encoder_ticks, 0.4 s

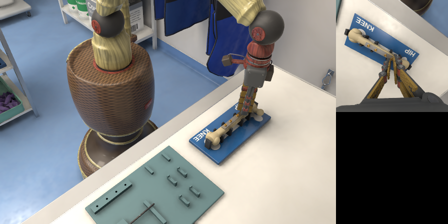R joints 12 17 22 76 0 64 -28, 653 -136 77, 0 0 -100, -27 96 0, 6. Torso joints 46. Base. Camera 757 -825 730, -34 61 -72, 88 48 0
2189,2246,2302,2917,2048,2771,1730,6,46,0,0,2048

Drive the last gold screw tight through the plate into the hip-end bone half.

2189,2246,2302,2917,2048,2771,1730,21,46,0,0,2048
